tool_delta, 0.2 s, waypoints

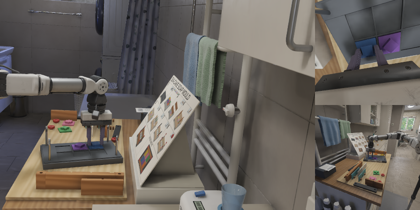R -205 495 1288, 0 100 0, -94 0 -35, 37. Camera 552, 2 25 97, 100 -7 0

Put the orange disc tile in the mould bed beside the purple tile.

R509503484
